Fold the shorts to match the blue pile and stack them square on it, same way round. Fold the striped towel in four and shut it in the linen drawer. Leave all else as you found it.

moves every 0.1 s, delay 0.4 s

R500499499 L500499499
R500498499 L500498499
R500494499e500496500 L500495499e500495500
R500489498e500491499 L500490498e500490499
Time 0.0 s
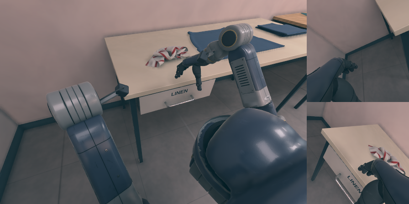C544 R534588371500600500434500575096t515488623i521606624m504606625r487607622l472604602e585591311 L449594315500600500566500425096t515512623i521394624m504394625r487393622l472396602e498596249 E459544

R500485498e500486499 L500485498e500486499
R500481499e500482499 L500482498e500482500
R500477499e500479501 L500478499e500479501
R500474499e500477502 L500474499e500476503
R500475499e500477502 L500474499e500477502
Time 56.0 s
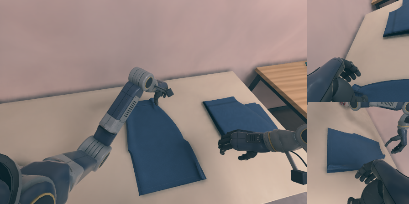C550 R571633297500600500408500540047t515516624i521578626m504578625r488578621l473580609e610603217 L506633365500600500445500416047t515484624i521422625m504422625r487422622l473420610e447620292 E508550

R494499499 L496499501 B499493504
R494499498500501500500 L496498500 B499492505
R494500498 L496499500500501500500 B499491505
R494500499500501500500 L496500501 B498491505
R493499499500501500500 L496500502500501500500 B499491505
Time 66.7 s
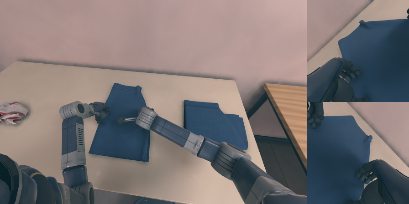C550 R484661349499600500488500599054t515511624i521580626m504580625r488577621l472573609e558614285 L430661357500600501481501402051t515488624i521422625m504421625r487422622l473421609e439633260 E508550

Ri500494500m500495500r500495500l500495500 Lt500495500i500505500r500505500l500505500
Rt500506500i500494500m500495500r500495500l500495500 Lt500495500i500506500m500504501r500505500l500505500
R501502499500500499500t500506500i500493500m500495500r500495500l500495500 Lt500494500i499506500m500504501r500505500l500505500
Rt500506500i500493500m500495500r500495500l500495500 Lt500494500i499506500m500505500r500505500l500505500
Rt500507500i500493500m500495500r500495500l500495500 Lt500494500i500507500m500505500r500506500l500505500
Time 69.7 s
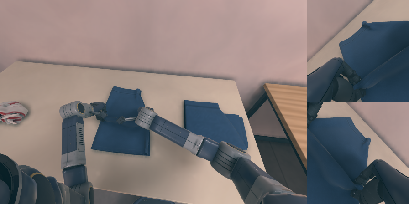C550 R484660349500600501488499599003t515533625i521552626m504552626r488547622l473549609e558614286 L430661357500600500481500402004t516469625i522450625m506449626r487452622l473451610e439633260 E508550

hold
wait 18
R503498499 L500497499
R503492499 L500491499
R502488499 L499487500
R501485498 L499484499t505455477
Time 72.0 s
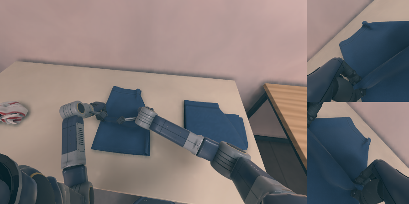C550 R484660349500600501488499599003t515533625i521552626m502551626r488547622l473549609e558614286 L430661357500600500481500402004t516469625i522451625m505449626r487452622l473451610e439633260 E508550

R501484498 L500483498
R502484499 L500483499
R502479500501500500500 L500478500501500500500
R501473500502500500500 L500472500502500500500
R501470499503500500500e501490509 L499469500503500500500
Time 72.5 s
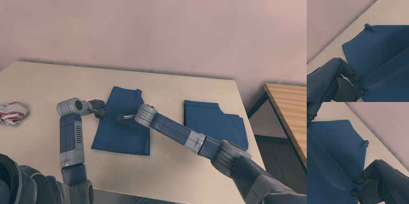C550 R484654348500600500488500599003t515533625i521552626m502551626r488547622l473549609e558613286 L430654356500600500481500402004t516469625i522450626m505449626r487452622l473451610e438632261 E508550

R501469499503500499500 L499468500503500500500
R502469500503500499500 L500468500503500500500
R501470500503500499500 L500468500503500500500
R501470500503500500500 L500468500504500499500
R501470500503500500500 L500468500
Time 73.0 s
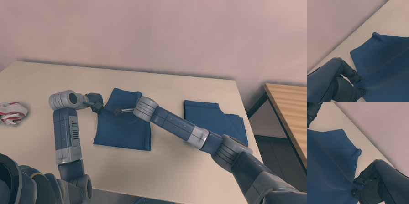C550 R485640349500600504488496599003t515533625i521552626m502551626r488547622l473549609e558609290 L430641357501600503480503402004t516469625i522450626m505449626r487452622l473451610e435631266 E508550

R501470499 L500468499503500500500
R501469499502500499500e499485511 L500468500503500500500e488492514
R502469499503500499500e499485511 L500468500503500500500e487491515
R502470499503500499500e498486510 L500468500503500500500
R501470499503500500500 L500468500503500499500
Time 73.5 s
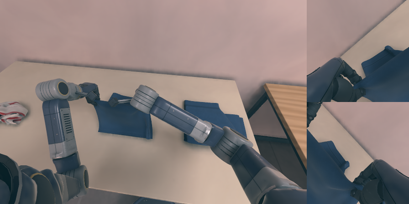C550 R485624350501600509488491599003t515533625i521552626m502551626r488547622l473549609e557604294 L430624357501600509480509402004t516469625i522450626m505449626r487452622l473451610e432628273 E508550

R501470500503500500500 L500468499503499499500m500515492
R502470500503500499500 L500468499503500500500
R503470500503500499500 L502469500504500500500
R511475502503500500500 L510473502504500500500
R522480505503500500500 L520478505503500499500
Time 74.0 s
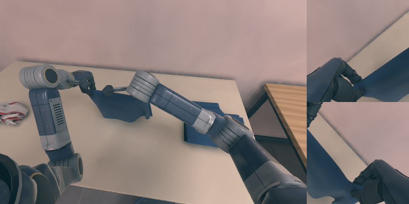C550 R485607350502599515488485598003t515533625i521552626m502551626r488547622l473549609e555596299 L431608358502599514481514403004t516469625i522450626m505449627r487452622l473451610e426623281 E508550

R527482506503500500500e519494501 L525481506503500499500
R527482506503500499500 L526481506503500500500
R526483506503500499500 L525481506504500500500
R526484506503500499500t506544476 L524483506
R529489506503500500500 L528489506503500500500
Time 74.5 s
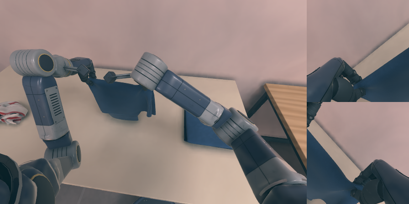C550 R492595353502598520488480597003t515534625i521552626m502551626r488547622l473549609e560591301 L438595360503598520481520404004t516468625i522450626m504449627r487452622l473451610e425617290 E508550

R534496507502500500500 L532495507503500500500
R536500507502500500500 L535498507503500499500
R536500506502500500500e526506488 L535498506503499499500
R535500506503500499500 L534499506503499500500
R535500506 L534499506503500500500
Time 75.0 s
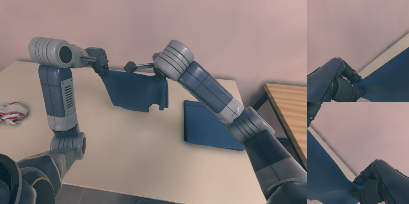C550 R507588357503597525487475596003t515534625i521552626m502551626r488547622l473549609e570591299 L453589365504597525481525405004t516468625i522450626m504449627r487452622l473451610e430614296 E508550

R535500506502500500500 L534499506503500500500
R535500506503500500500 L534499507503500500500
R535500506 L533499507503500499500
R535500506502500499500e519504485 L533499506
R535499507503500499500e518504485 L533499506503500500500
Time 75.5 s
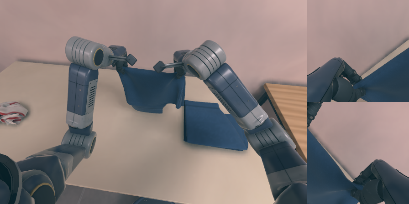C550 R526589361504596529487471595003t515534625i521552626m502551626r488547622l473549609e582595292 L471589369504596529481530406004t516468625i522450626m504449627r487452622l473451610e437613299 E508550

R534499507503500500500e515505485 L533499507503500500500
R534500506502501500500e513505486 L533499507503500499500
R535500506502501500500e512505486 L533498506503500499500
R535500507503500500500e511504486 L533498506503500500500
R534499507503500499500 L533499507503500500500
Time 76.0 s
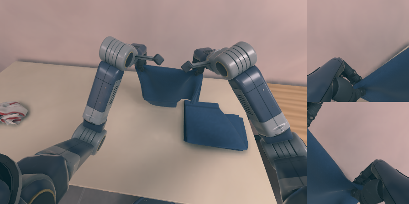C550 R544588366504594534487467593003t515534625i521552626m502551626r488547622l473549609e591598284 L490589374505594533481533408004t516468625i522450626m504449627r487452622l473451610e445611302 E508550

R534499506503500499500 L533499507503500499500
R534500506 L533499506503499499500e515490507
R534500507502500500500 L532498506503499500500
R534499507503500500500 L532499507503500500500
R533499506503500499500 L532499507503500499500
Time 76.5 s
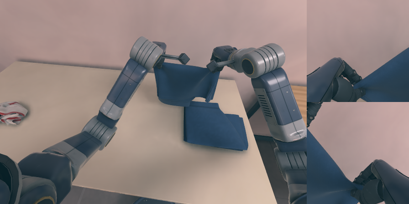C550 R563589370505592538487463592003t515534625i521552626m502551626r488547622l473549609e597601276 L508589378506593537481537409004t516468625i522450626m504449627r487452622l473451610e454607305 E508550

R533499506503501499500e508497492 L532498507503500499500
R534499507 L532499506503500499500
R533499507503500500500 L532499506503500499500
R533499506503500500500 L532499507503500500500
R532499506502500499500 L531498507503500500500
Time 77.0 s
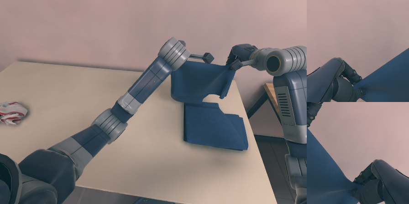C550 R581589374506591542487459590003t515534625i521552626m502551626r488547622l473549609e601601271 L527589382506591541482541411004t516468625i522449626m504449627r487452622l473451610e463601308 E508550

R526499506502500499500 L524499506
R518500505 L517500505502500499500
R514500504 L513500505
R514500504502500500500 L513500504
R515501503 L514501504501500500500
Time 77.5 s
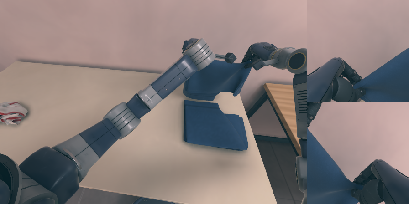C550 R598589379506589545486456589003t515534625i521552626m502551626r488547622l473549609e604599269 L544589386506589544482545412004t516468625i522449626m504449627r487452622l473451610e474594309 E508550

R514501503 L513500504502500500500
R509499502 L507499502
L501499500
hold
hold
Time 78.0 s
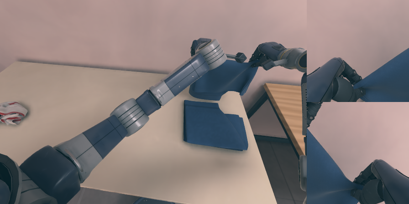C550 R607590381506588546486455588003t515534625i521552626m502551626r488547622l473549609e605598269 L553590389506589546482546413004t516468625i522449626m504448627r487452622l473451610e480589308 E508550

hold
hold
hold
hold
hold
